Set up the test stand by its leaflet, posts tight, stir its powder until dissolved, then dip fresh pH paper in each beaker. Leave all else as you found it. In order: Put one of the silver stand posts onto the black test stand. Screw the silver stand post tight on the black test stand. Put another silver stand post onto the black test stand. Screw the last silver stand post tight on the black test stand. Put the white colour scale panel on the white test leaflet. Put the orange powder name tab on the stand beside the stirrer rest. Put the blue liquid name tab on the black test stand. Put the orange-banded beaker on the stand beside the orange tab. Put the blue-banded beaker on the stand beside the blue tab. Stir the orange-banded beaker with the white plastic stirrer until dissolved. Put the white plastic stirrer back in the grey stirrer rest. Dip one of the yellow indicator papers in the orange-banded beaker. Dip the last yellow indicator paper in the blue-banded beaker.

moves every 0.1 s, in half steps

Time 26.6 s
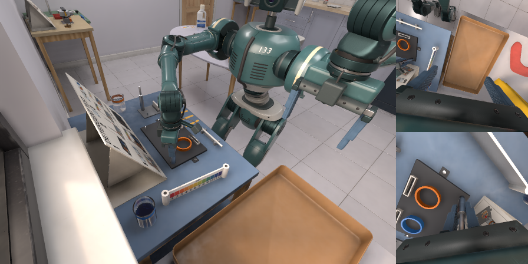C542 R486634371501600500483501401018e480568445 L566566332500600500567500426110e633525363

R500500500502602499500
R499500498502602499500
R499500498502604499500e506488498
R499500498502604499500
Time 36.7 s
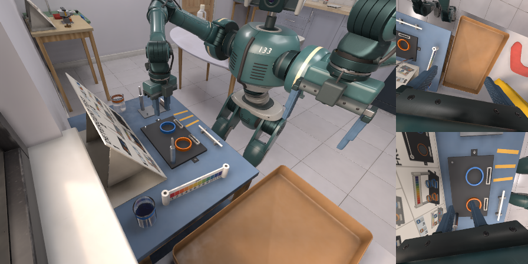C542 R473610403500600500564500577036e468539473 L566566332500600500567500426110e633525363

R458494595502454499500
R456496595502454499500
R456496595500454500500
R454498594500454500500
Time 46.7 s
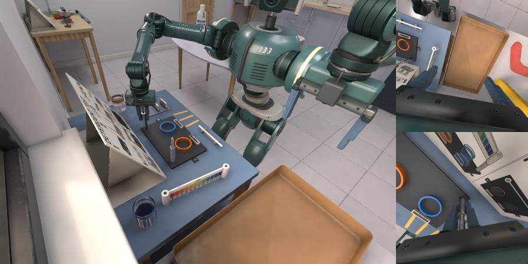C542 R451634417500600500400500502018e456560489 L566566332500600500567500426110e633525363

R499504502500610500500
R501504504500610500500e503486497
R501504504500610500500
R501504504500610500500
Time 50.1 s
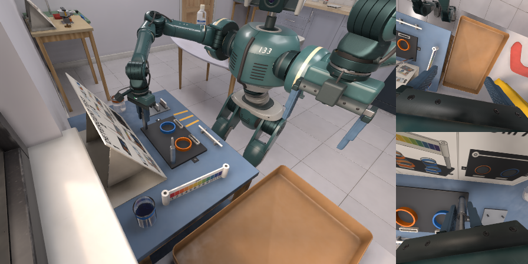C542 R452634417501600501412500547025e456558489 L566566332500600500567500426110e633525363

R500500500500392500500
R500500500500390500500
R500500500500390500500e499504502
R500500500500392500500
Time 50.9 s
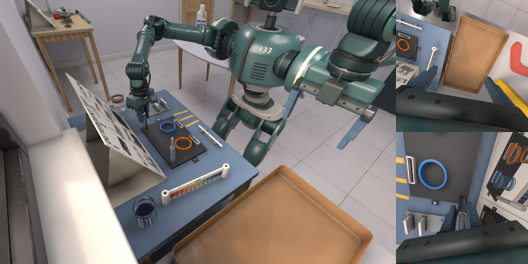C542 R451634417500600501460501408025e455563490 L566566332500600500567500426110e633525363

R500500500499390498500
R500498500499392498500
R500500500500400500475
R500500500500438500500
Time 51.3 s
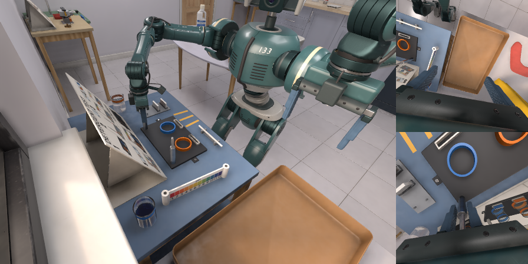C542 R451634417501600501538500408023e455564490 L566566332500600500567500426110e633525363

R500500500500488500500
R500500500500546500500e501490498
R500500500500588500500
R500500500500606500500
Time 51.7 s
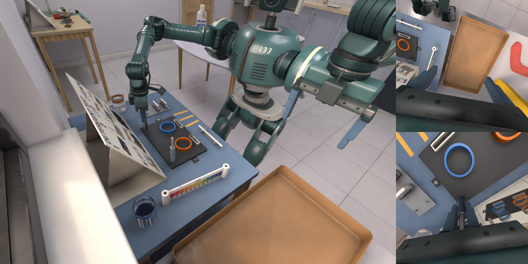C542 R451634417501600500514500401018e455563490 L566566332500600500567500426110e633525363

R500500500500608500500
R500500500500608500500
R500500500500608500500
R500500500500608500500e503486495
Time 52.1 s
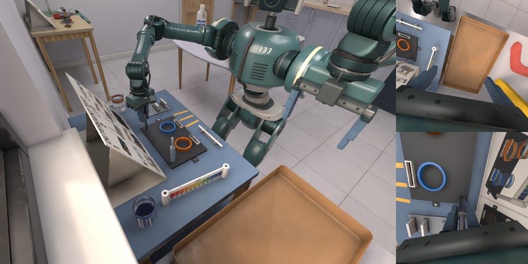C542 R451634417501600500437500422018e455562490 L566566332500600500567500426110e633525363

R500500500502608499500
R500500500502608499500
R500500500500608500500
R500500500500608500500
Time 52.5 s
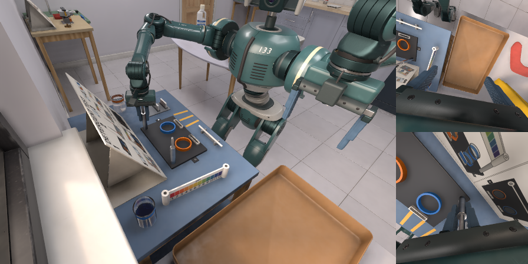C542 R451634417500600500400500493018e456560489 L566566332500600500567500426110e633525363

R500500500502608499500
R500500500502608499500e503488497
R500500500500608500500
R500500500500608500500
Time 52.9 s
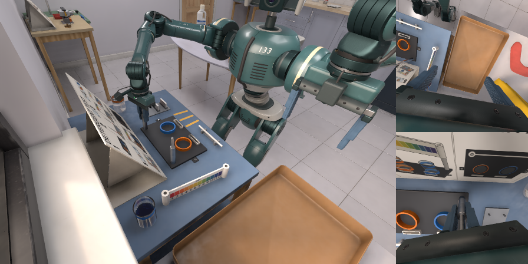C542 R451634417500600500427500568018e456558489 L566566332500600500567500426110e633525363

R500500500500608500500e505484494
R500500500500610500500
R500500500500610500500
R500500500500608500500
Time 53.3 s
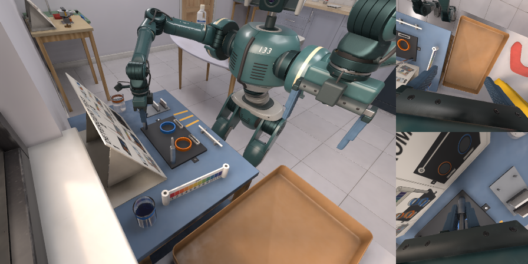C542 R451634417500600500501500600018e457555488 L566566332500600500567500426110e633525363

R500500500500608500500
R500500500500608500500
R500500500500608500500e506484492
R500500500500608500500
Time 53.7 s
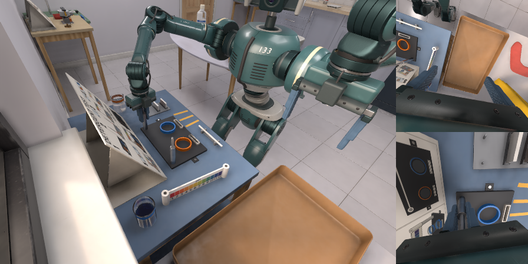C542 R451634417500600501574500568018e458553487 L566566332500600500567500426110e633525363

R500500500500600500510
R500500500499564498507
R500500500500526500500
hold
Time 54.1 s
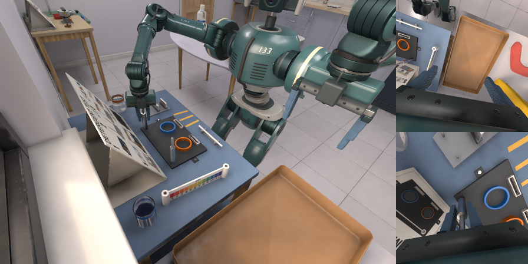C542 R451634417500600501597499524025e458551486 L566566332500600500567500426110e633525363

R500500500500500500500
hold
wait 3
R500500500500454500500
R500500500500408500500
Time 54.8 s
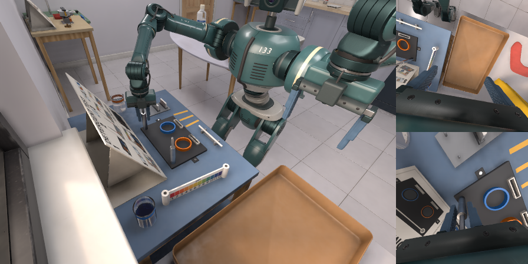C542 R451634417500600501593499537025e458552486 L566566332500600500567500426110e633525363

R500500500500392500500
R500500500500392500500
R500500500500392500500e497510503
R500500500500390500500
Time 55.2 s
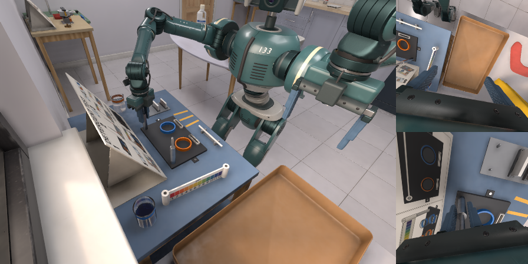C542 R451634417500600501536499593025e457555487 L566566332500600500567500426110e633525363

R500500500500390500500
R500500500500392500500
R500500500500392500500e499504502
R500500500499392498500
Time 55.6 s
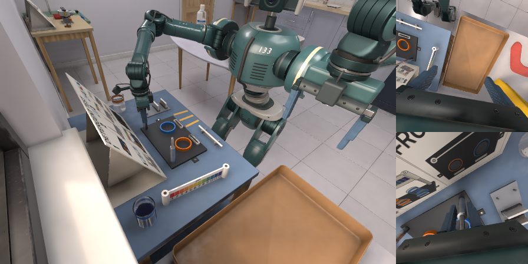C542 R451634417500600501456499590025e456557488 L566566332500600500567500426110e633525363

R500500500500390500500
R500500500498390501500
R500500500500392500500
R500500500500392500500
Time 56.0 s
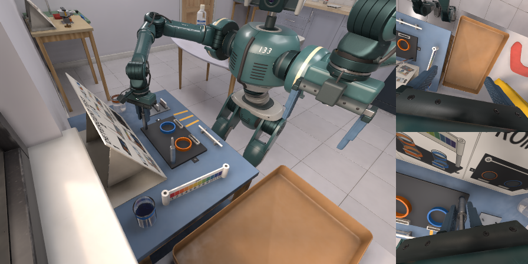C542 R451634417500600501404500528025e456560489 L566566332500600500567500426110e633525363

R500500500500390500500e499506502
R500500500500390500500
R500500500500392500500
R500500500500392500500
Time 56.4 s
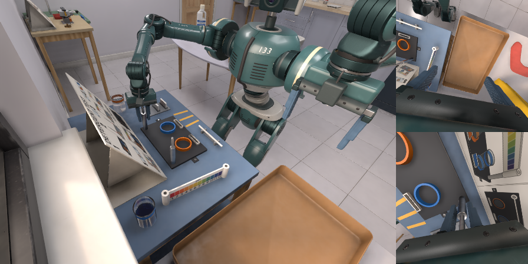C542 R451634417500600501414500448025e455561490 L566566332500600500567500426110e633525363

R500500500499392498500e500500500
R500500500500390500500
R500500500500390500500
R500502500500392500500
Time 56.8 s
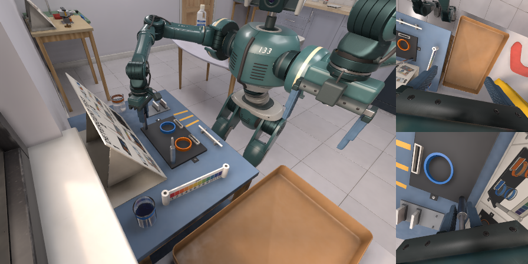C542 R452634417500600500480500402025e455562490 L566566332500600500567500426110e633525363

R500500500500392500500
R500500500500398500475
R500500500500438500500
R500500500500490500500
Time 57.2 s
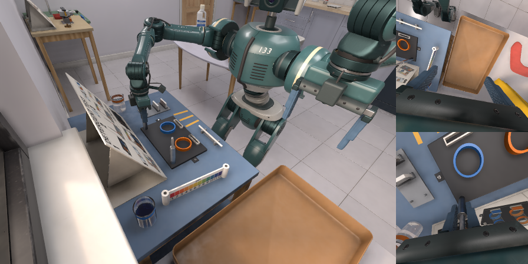C542 R451634417501600500546500411019e455564490 L566566332500600500567500426110e633525363

R500500500500546500500e501490498
R500500500500588500500
R500500500500604500500
R500500500500608500500
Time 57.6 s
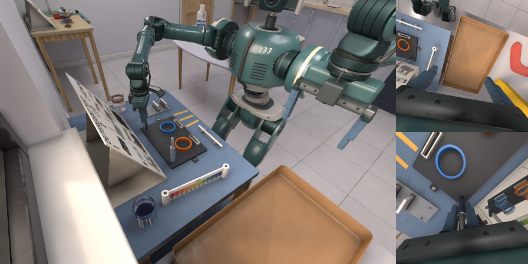C542 R451634417500600500494500400018e455563490 L566566332500600500567500426110e633525363

R500500500500608500500
R500500500500608500500e502490499
R500500500500608500500
R500500500500608500500
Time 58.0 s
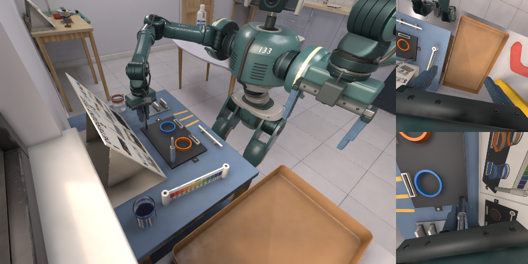C542 R451634417500600500423500437018e455561490 L566566332500600500567500426110e633525363

R500500500500608500500
R500500500500608500500e503488495
R500500500500610500500
R500500500500610500500
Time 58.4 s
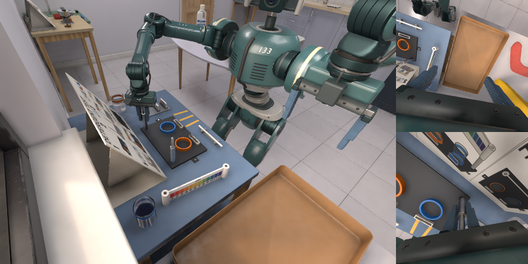C542 R451635417500600500401500514018e456560489 L566566332500600500567500426110e633525363

R500500500500608500500
R500500500500608500500e503486497
R500500500500608500500
R500500500500608500500
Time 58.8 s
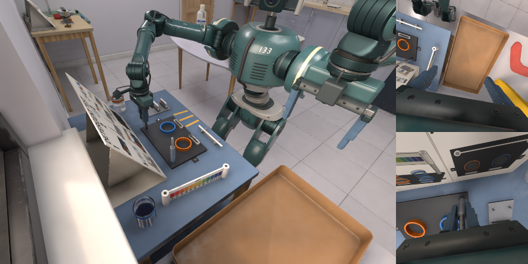C542 R451635417500600500443500582018e456557488 L566566332500600500567500426110e633525363

R500500500500608500500
R500500500500608500500
R500500500500608500500e505486494
R500500500500608500500
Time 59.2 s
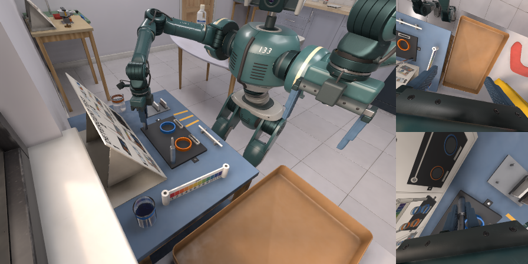C542 R451635417500600501521499598018e457555488 L566566332500600500567500426110e633525363

R500500500500608500500
R500500500500608500500
R500500500500608500500
R500500500500602500510e506482494
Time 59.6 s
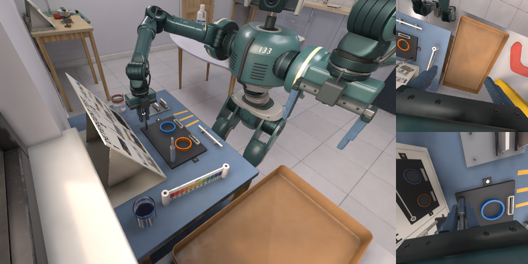C542 R451635417500600501586499552018e458553487 L566566332500600500567500426110e633525363

R500500500500566500507
R500500500500526500500
hold
hold
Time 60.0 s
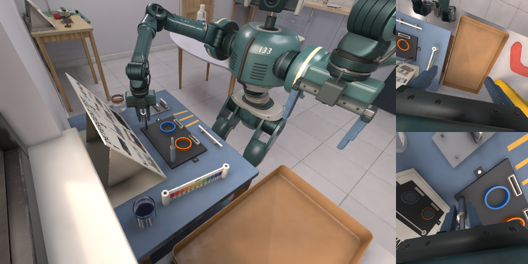C542 R451635417500600501597500524025e458551486 L566566332500600500567500426110e633525363

hold
hold
R500500500500454500500
R500500500500408500500
R500500500500392500500
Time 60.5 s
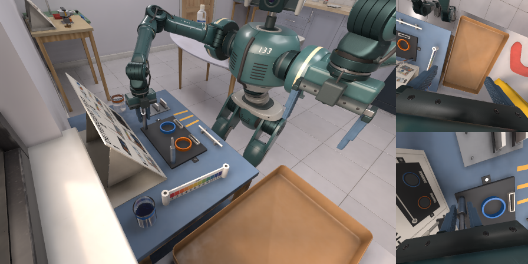C542 R452635417500600501578499563025e458553487 L566566332500600500567500426110e633525363

R500500500500392500500
R500500500500390500500
R500500500500390500500
R500500500500392500500e497508505
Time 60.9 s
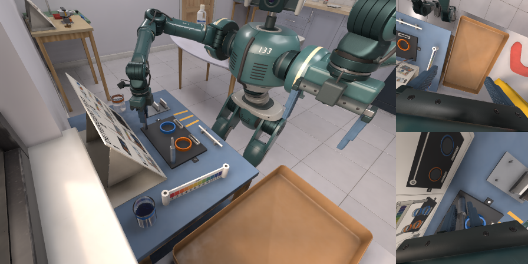C542 R452634417500600500506499600025e457556488 L566566332500600500567500426110e633525363

R500500500500392500500
R500500500500390500500
R498500501500390500500
R500500500500392500500e499506502
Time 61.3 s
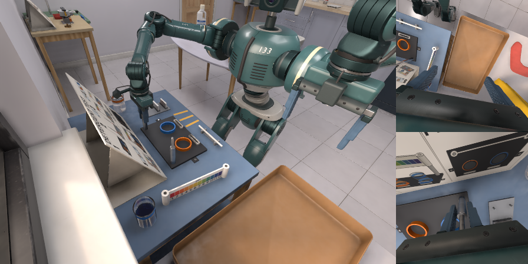C542 R451635417500600501430500572025e456558489 L566566332500600500567500426110e633525363

R500500500500392500500
R500500500500390500500
R500500500500390500500
R500500500499392498500e499504502
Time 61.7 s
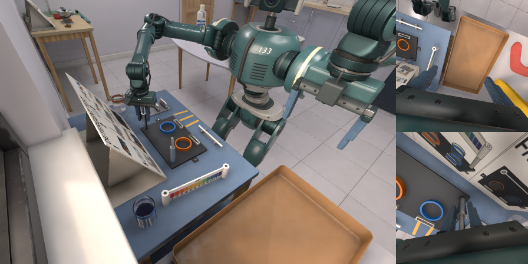C542 R451634417500600501400500497025e456560489 L566566332500600500567500426110e633525363

R500500500499392498500
R500500500500392500500
R500502500500392500500
R500500500500390500500
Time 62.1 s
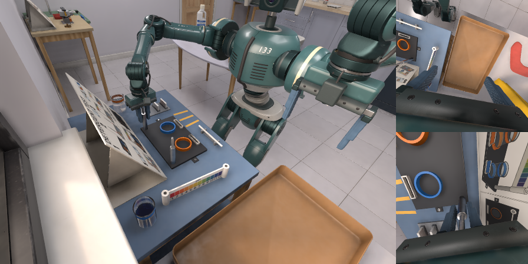C542 R451635417501600501434501425025e455562490 L566566332500600500567500426110e633525363

R500500500498390501500e499504502
R500500500500392500500
R500500500500392500500
R500500500500390500500
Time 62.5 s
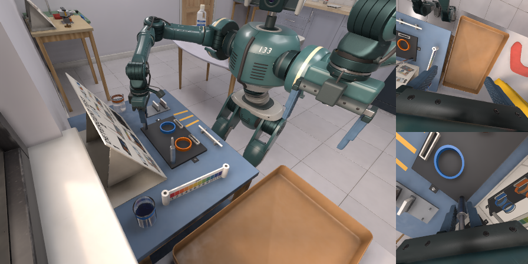C542 R451635417500600500511500401025e455563490 L566566332500600500567500426110e633525363

R500500500500398500475
R500500500500440500500
R500500500500490500500
R500500500500544500500e501492498
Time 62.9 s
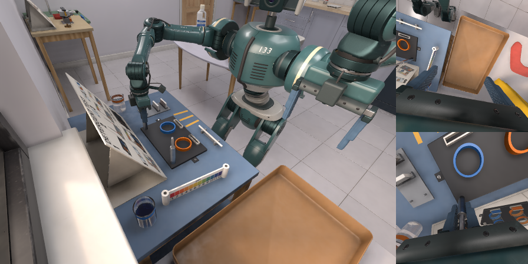C542 R451634417500600500540500408018e455565490 L566566332500600500567500426110e633525363

R500500500500586500500
R500500500500606500500
R500500500500608500500
R500500500500608500500e502488499
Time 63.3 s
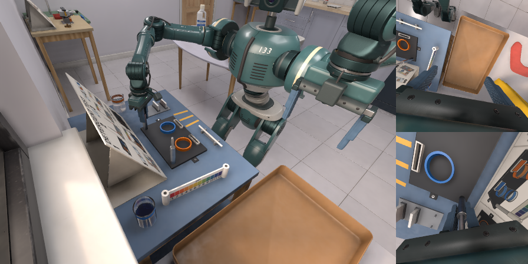C542 R451635417500600500464500407018e455563490 L566566332500600500567500426110e633525363

R500500500500608500500
R500500500500608500500
R500500500500608500500
R500500500500608500500e502490499
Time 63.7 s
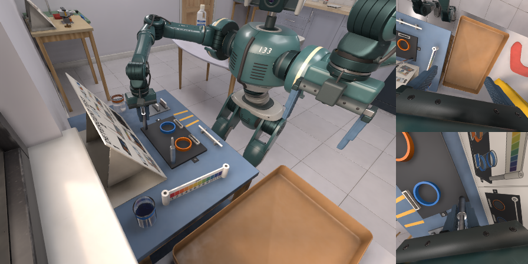C542 R451635417500600500407500463018e455562490 L566566332500600500567500426110e633525363

R500500500500610500500
R500500500500610500500
R500500500500608500500
R500500500500608500500e503488495
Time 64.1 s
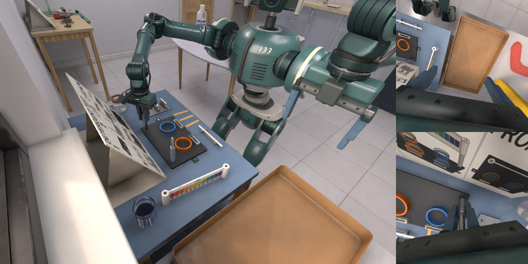C542 R451635417500600500410500543018e456560489 L566566332500600500567500426110e633525363

R500500500500608500500
R500500500500608500500
R500500500500608500500
R500500500500608500500e505486494
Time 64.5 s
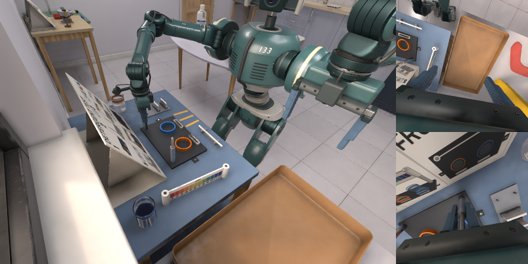C542 R451635417500600501470500595018e456558489 L566566332500600500567500426110e633525363

R500500500500608500500
R500500500500608500500
R500500500500608500500
R500500500500610500500
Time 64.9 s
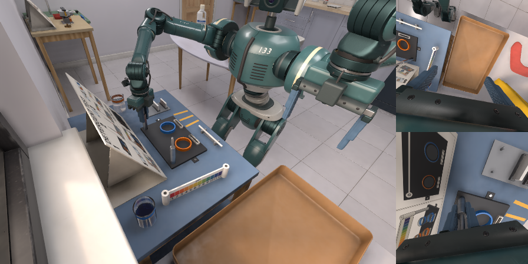C542 R452635417500600500549499587019e457555488 L566566332500600500567500426110e633525363

R500500500500610500500e505484494
R500500500500610500500
R500500500500602500500
R501500502500564500500
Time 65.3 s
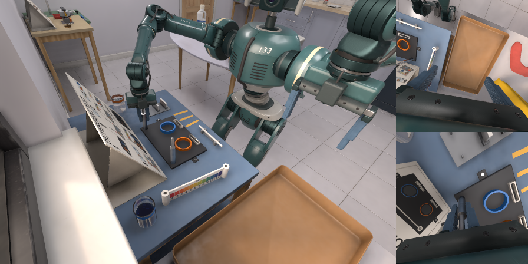C542 R451635417500600501595500530019e458552486 L566566332500600500567500426110e633525363

R500500500500524500500
R500500500
hold
R500500500500500500518
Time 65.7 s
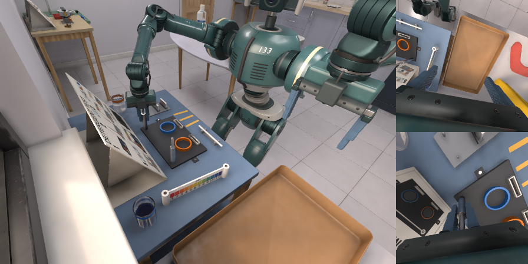C542 R451635417500600501597500526019e458552486 L566566332500600500567500426110e633525363

hold
hold
hold
R500498500
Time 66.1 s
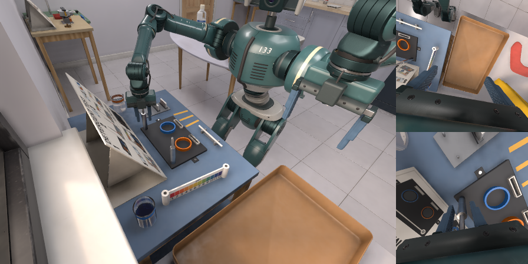C542 R451635417500600501597500526036e458552486 L566566332500600500567500426110e633525363

R500482500
R500460500
R501430502
R501408504500498500504
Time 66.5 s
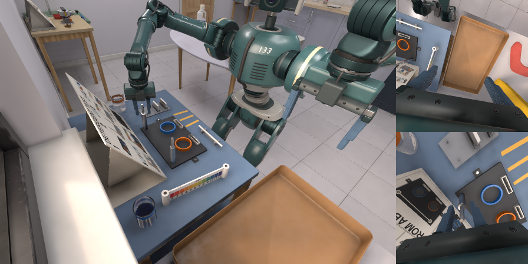C542 R451623417500600500597500526036e459548488 L566566332500600500567500426110e633525363

R503414518500490500500
R508434539500478500500
R512460567500466500500e501480571
R514480588502458499500
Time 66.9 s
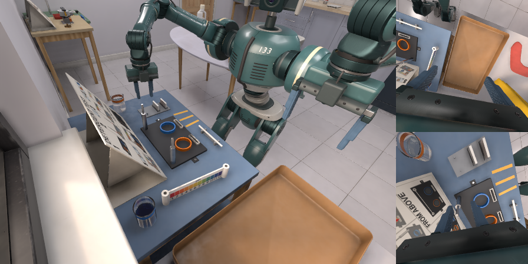C542 R454611428500600500590500544040e460542499 L566566332500600500567500426110e633525363

R517498597502454499500
R518510599502454499500
R517520597501454498500
R517528595499454498500
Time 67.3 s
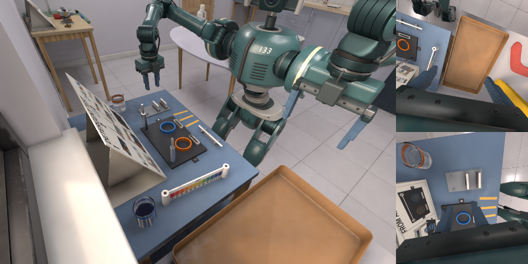C542 R457613449501600500569499573040e460546521 L566566332500600500567500426110e633525363

R516536593500454500500e513558596
R517540589502454499500e519560588
R514542579502456499500
R512540565500458500500
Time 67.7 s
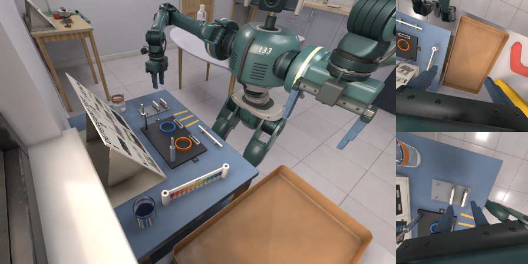C542 R461622468501600500540500592040e464559541 L566566332500600500567500426110e633525363

R508530546502466499500e518546545
R504520528502478499500e512530526
R502510512500490500500
R501502502501496502500
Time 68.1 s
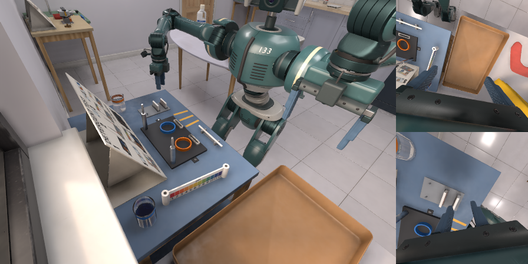C542 R462625473501600500526500596040e467565548 L566566332500600500567500426110e633525363

hold
hold
hold
L502500499
L507502496
